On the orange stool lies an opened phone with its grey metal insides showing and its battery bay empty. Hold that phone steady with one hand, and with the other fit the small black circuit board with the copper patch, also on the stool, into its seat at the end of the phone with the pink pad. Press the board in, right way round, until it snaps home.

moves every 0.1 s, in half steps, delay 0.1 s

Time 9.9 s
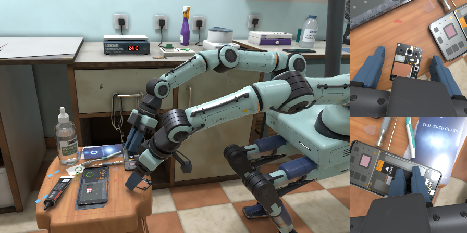C524 R464623447461585465431498572013e549553506 L476624407453586521540500592075e575554409

L502492497501418503500
L504496493501406503500
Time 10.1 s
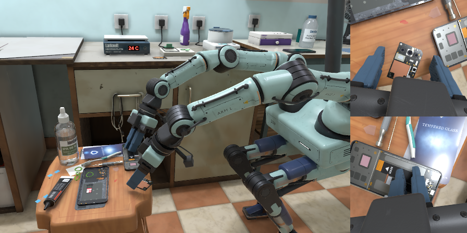C524 R464623447461585465431498572013e549554506 L476623408449585512523500597075e575548410

L506498490500398504500
L505498487499392506500
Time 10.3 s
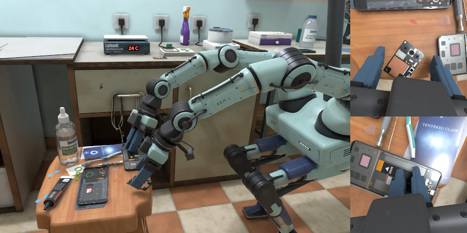C524 R464623447461585465431498572013e549554506 L477623407448585498497500600075e575541415

L504496486499390506500
L503496488496392507500
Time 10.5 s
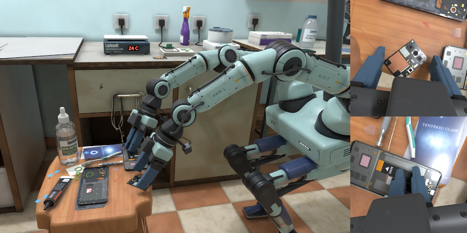C524 R464623447461585465431498572013e549554506 L478623406450585483467500594075e572537425

L501496491494400506500
L499500497494410503500
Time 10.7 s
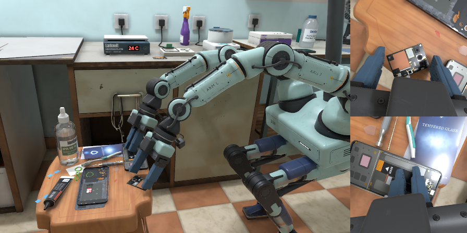C524 R464623447461585465431498572013e549554506 L478623405454584472447499585075e569538436

L499502502496428502500
L500506504496446502500
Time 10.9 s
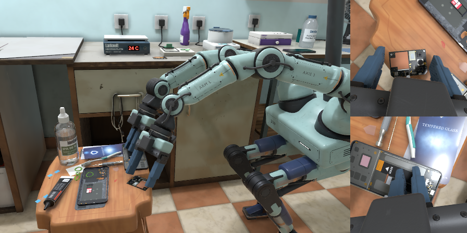C524 R464623447461585465431498572013e549554506 L478622404464583457423500563075e567543444

L501510503497466501500
L502514501
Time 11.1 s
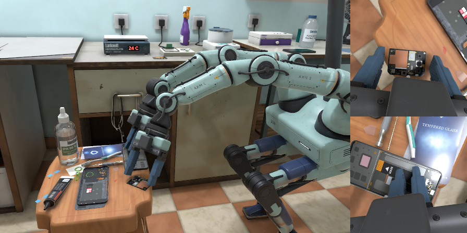C524 R464623447461585465431498572013e549553506 L478623405470582451414500551075e565550446

L500514500
L500512500
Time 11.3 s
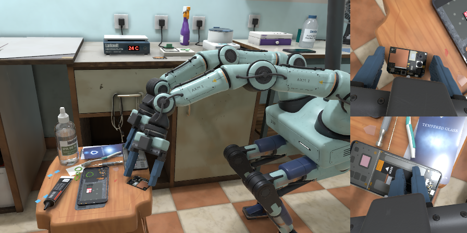C524 R464623447461585465431498572013e549554506 L478624405473582449412500547075e565554447

hold
hold
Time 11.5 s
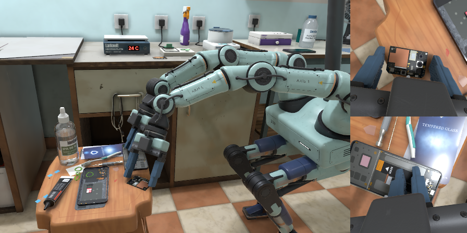C524 R464623447461585465431498572013e549554506 L478624405473582449412500547074e565555447

L500506500500500500485
hold
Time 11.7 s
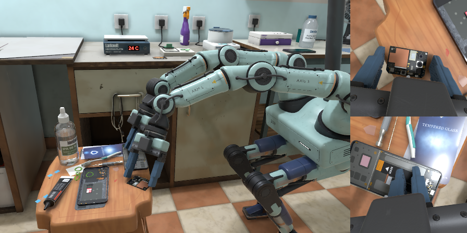C524 R464623447461585465431498572013e549554506 L478624405473582449412500547074e565555447

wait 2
L500506500501502498492
L498504499501508498500
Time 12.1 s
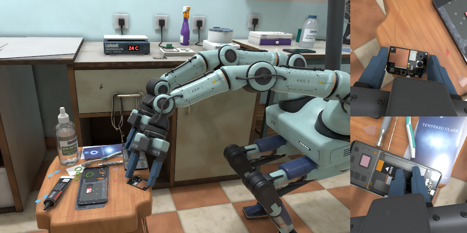C524 R464623447461585465431498572013e549554506 L478624405473582449412500547065e565555447

L500502500501516498500
L500498500500536500500
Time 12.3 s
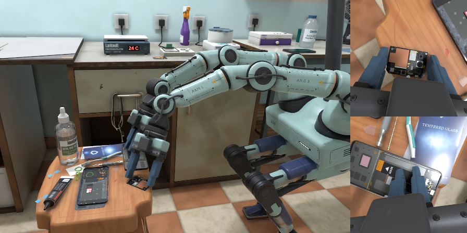C524 R464623447461585465431498572013e549554506 L478624405472582449412500548065e565555447

L500494500500554500500
L501492503500574500500
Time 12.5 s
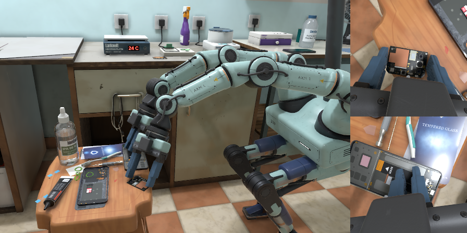C524 R464623447461585465431498572013e549554506 L478624405467582453418500557065e565551447

L500490504503588499500
L499492509503596499500
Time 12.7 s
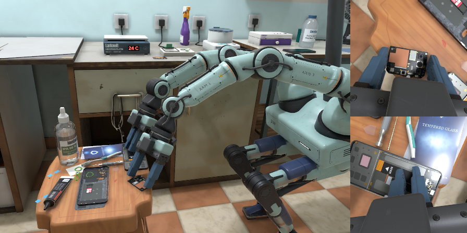C524 R464623447461585465431498572013e549554506 L478624404458582461431500573065e567544445

L497492510502598501500
L495494513501596503500
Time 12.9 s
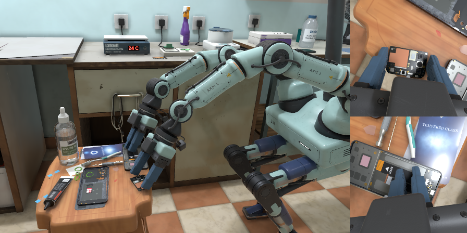C524 R464623447461585465431498572013e549554506 L478624405450583474453500588065e569538437

L494496510501594503500
L493498508501592503500
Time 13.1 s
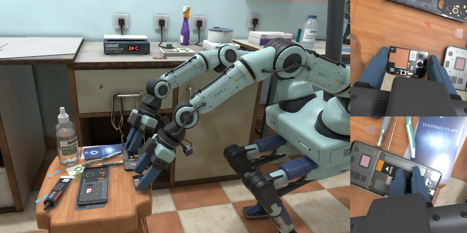C524 R464623447461585465431498572013e549554506 L478624407445583488479500598065e572536426

L494498503501592503500
L497500498501590503500
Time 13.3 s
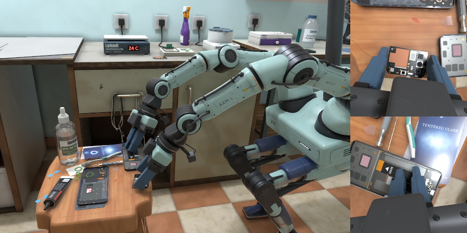C524 R464623447461585465431498572013e549554506 L477624408444583502504500600065e576539415

L499504495502582501500
L500506493502566501500
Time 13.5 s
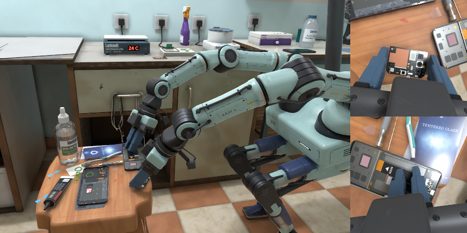C524 R464623447461585465431498572013e549554506 L477624408446582516529500596065e578545407

L501508494502544501500
hold
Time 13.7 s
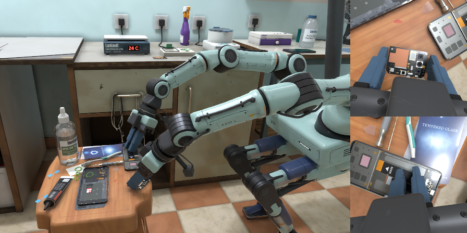C524 R464623447461585465431498572013e549553506 L477624407450582527546500589065e578553404

L501506498
hold
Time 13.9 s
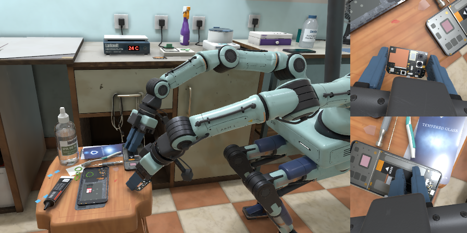C524 R464623447461585465431498572013e549554506 L477624407451582530552500586065e577558404

hold
hold
L500504500500500500510
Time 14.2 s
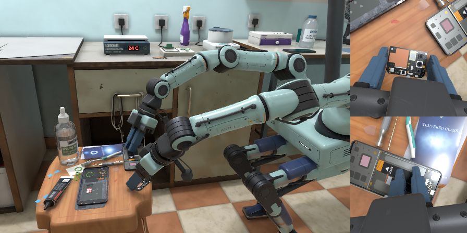C524 R464623447461585465431498572013e549554506 L477624407451582530552500586065e577558404

L500504500500500500508
hold
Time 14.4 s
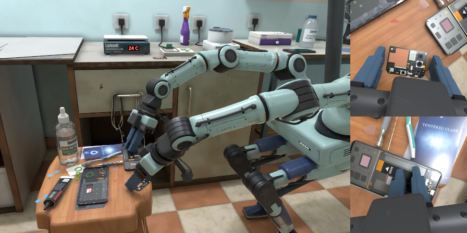C524 R464623447461585465431498572013e549554506 L477624407451582530552500585074e577558404

hold
L500500500501496498500
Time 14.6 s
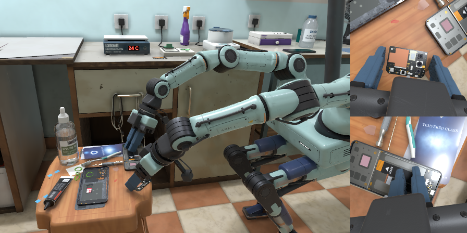C524 R464623447461585465431498572013e549554506 L477624407451582530552500585073e577558404

L500492500499486497500
L500486500499472497500
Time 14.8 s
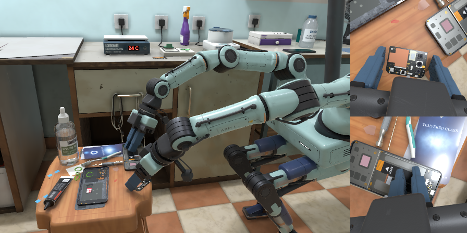C524 R464623447461585465431498572013e549554506 L477624407451582530551499586073e577558404

L498484499498452499500
L499488497498434499500
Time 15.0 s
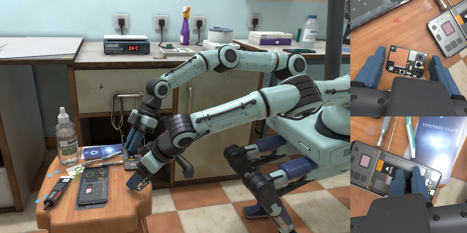C524 R464623447461585465431498572013e549554506 L477623407449582525544500590073e578555404

L500492496499418497500
L502496492501408498500
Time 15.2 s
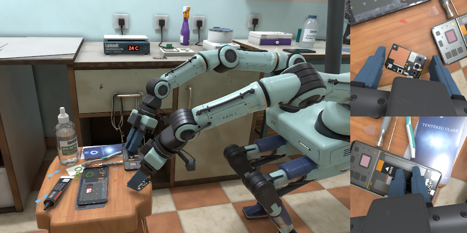C524 R464623447461585465431498572013e549554506 L477622407446583515526500597073e578548405

L502496489501402498500
L500498484500400500500
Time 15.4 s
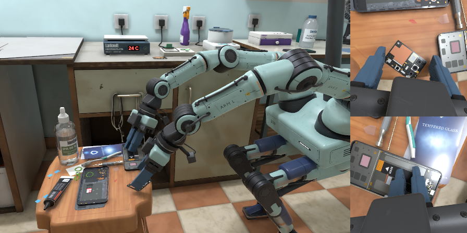C524 R464623447461585465431498572013e549554506 L477622407445583501501500600073e577541411

L497498485500396500500
L498498487498396499500
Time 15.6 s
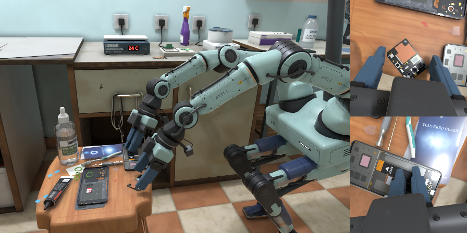C524 R464623447461585465431498572013e549554506 L478623405447584486473499596073e574537421

L496498491498400499500
L496500495498408499500
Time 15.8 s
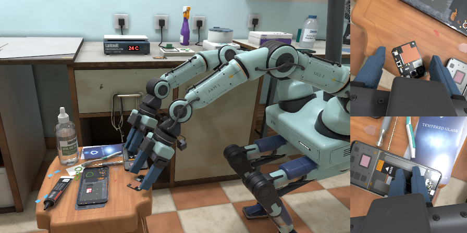C524 R464623447461585465431498572013e549554506 L478623404452584475453499588073e570537432

L497504501500426500500
L500506504500444500500
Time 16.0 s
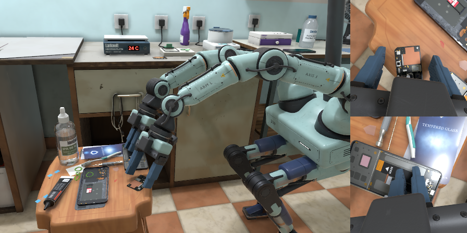C524 R464623447461585465431498572013e549554506 L477622403463584460427500568073e567543439

L501510503500464500500
L502514501
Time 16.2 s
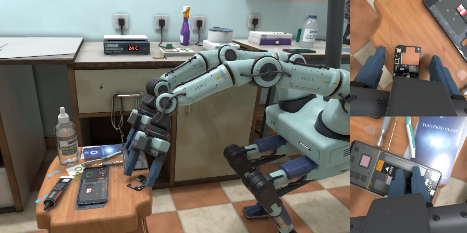C524 R464623447461585465431498572013e549554506 L477623404469584455417500556073e566549442

L500516500
L500514500
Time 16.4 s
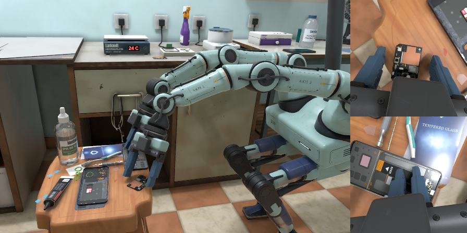C524 R464623447461585465431498572013e549554506 L477624404471584454415500552073e565553443

hold
hold
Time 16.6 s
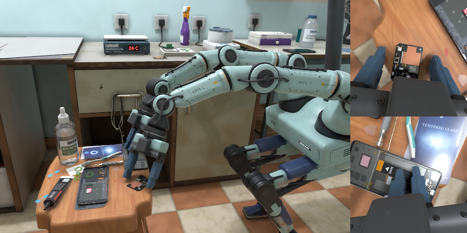C524 R464623447461585465431498572013e549554506 L477625404472584453414500552073e565554443

L500506500500500500467
hold
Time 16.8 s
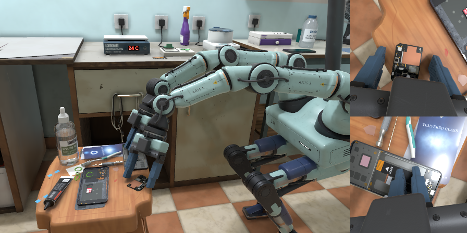C524 R464623447461585465431498572013e549554506 L477625404472584453414500552073e565555443

hold
hold
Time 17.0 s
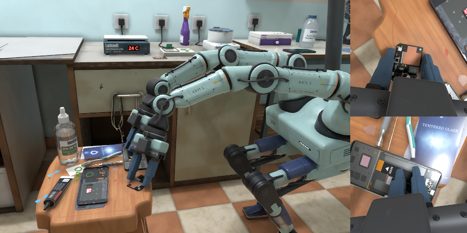C524 R464623447461585465431498572013e549554506 L477625404472584453414500551045e565555443

hold
L500498500501502498492
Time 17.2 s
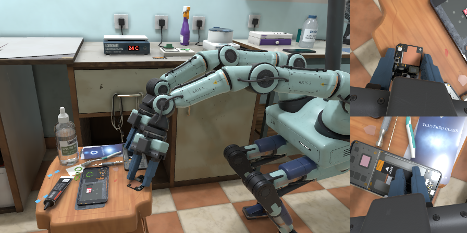C524 R464623447461585465431498572013e549554506 L477625404472584453414500552045e565555443

L499486502
L496474511500516500500
L491462525499534502500
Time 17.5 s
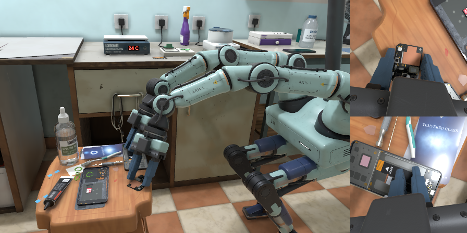C524 R464623447461585465431498572013e549554506 L477624404472584453415500552045e565554443

L485464547499556502500
L480472567499572502500
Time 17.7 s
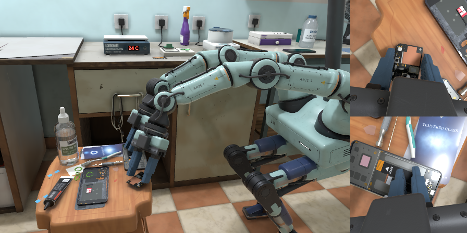C524 R464623447461585465431498572013e549554506 L477621405468584455418500558045e566549443

L477486584499582502500
L475496592498584503500
